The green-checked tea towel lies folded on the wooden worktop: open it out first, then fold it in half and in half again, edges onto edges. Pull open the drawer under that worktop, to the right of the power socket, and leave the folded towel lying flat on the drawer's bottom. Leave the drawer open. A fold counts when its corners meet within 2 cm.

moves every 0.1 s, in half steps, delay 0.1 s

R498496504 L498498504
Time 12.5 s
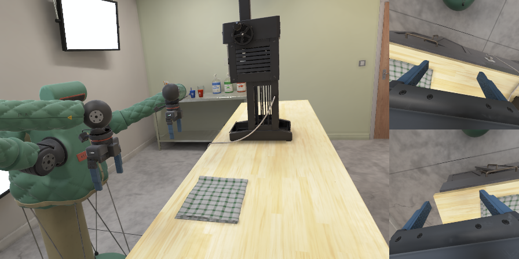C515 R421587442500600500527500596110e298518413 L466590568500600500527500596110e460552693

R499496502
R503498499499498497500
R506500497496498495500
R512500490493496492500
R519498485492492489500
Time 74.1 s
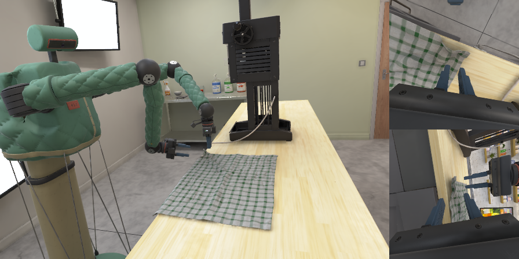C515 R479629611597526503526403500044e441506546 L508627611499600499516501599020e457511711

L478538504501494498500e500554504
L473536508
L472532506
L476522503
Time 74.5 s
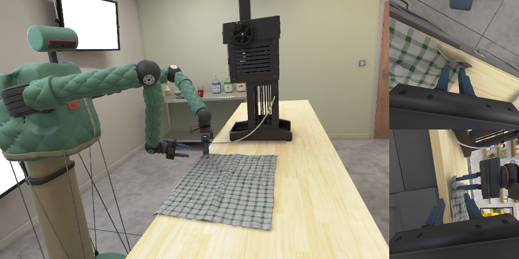C515 R479629611597526503526403500044e441507546 L504635612500600500511500599020e457518713

L478524502
L486522501
L494516499
hold
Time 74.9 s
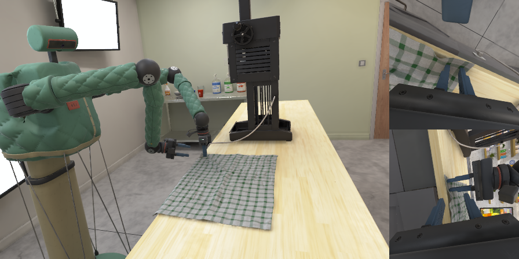C515 R479629611597526503526403500044e441506545 L501639613501600500511500599020e457520713

L496514500499500502512
hold
hold
hold
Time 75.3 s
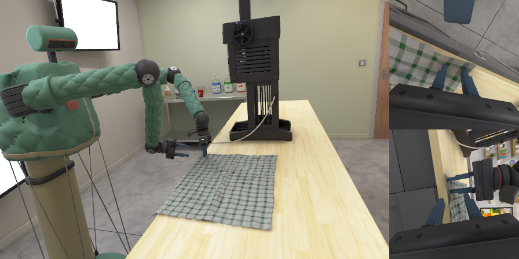C515 R479629611597526503526403500044e441507545 L501639612500600500511500599031e457521713

L496514503500500500512
hold
hold
hold
L495514504500500500513
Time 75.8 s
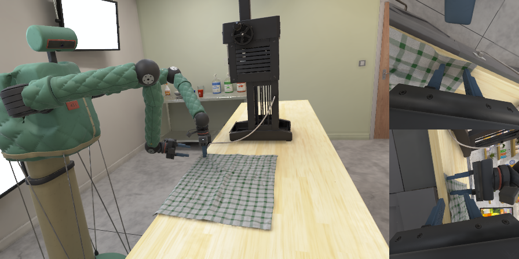C515 R479629611597526503526403500044e441507545 L501639612500600500511500599041e457521713

hold
hold
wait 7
R480480465e499478488 L498492504
R464464431e497450476 L499470502
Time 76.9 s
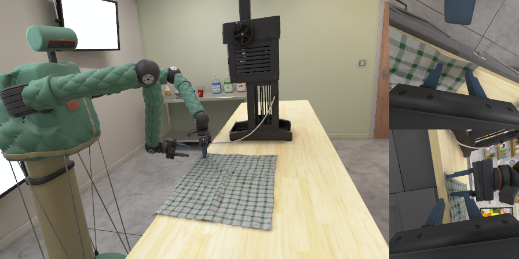C515 R479629611597526503526403500044e441507546 L501639612500600500511500599052e457521713

R464456409500500504500e496436452 L505450494500494500497
R470456398501502512500e493432431 L510442489500486500500
R489456388504506522500e488422403 L516446486500476500500
R503460379505508530500e479416381 L526450484500470500497
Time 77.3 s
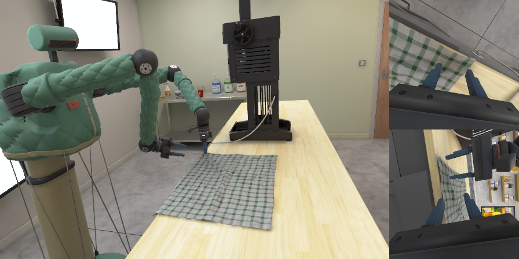C515 R473621594595530503530405500044e440494536 L503631612500600500506500600052e456517714

R513462373505508534500e468410368 L533452484500464500500
R513462371504508536500e457412367 L535456485500462500500
R513462373505510537500e448422358 L533458484500462500500
R512464375505510537500e441440347 L533458485501464498497
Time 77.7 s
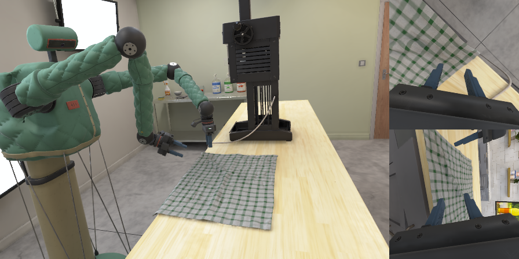C515 R475614568586551499551414495044e433474510 L509622609500600500481500598049e457513712

R513474376506508535500e435466339 L533464484501464498500
R515482372505508534500e433484345 L533472484500464500500
R520496368505508534500e434506355 L536486483500464500500
R522508369505508534500e440522369 L539496482500464500500
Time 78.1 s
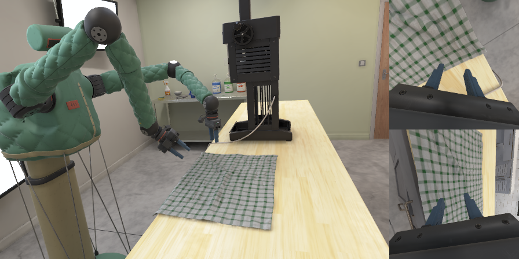C515 R478608542570571496571430488044e419464477 L517615606500600500456500590046e459511708

R521516371505508534500e445530385 L541504483500464500500
R522518369505508534500e450536401 L541504483500464500497
R521518371505508534500e457538419 L539504482500466500500
R522516369505508534500e461552423 L539504482501466498500
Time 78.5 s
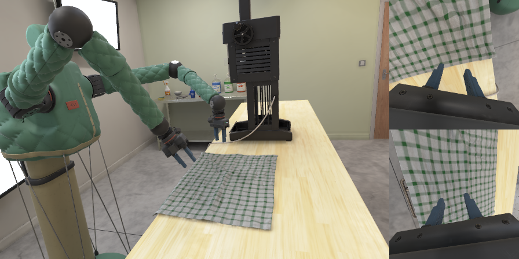C515 R483611515550586496585450481044e406468450 L526616602499600500434500575046e462511702

R521514375505508534500e459582411 L539504482501466498500
R520516372505508534500e454622399 L539504482501464498500
R519518370505506534500e451650400 L540504480500464500500
R518518372505506534500e461654423 L538504479500466500500
